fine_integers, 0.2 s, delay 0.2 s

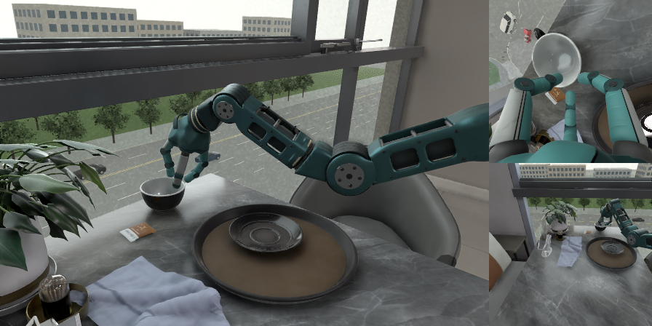R 683 -326 98, 25 -21 -95, -72 61 -32, 30, tips 0 -23 152, 20 11 152, -20 12 152. Camera 688 478 448, -18 -91 -36, -98 18 4
68307,-32550,9817,-12505,26929,-4487,2959,0,-2330,15225,1984,1145,15249,-1999,1154,15250

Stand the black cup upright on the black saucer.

68239,-32492,9007,-12506,26927,-4489,3012,0,-2291,15185,2006,1212,15217,-2028,1196,15235
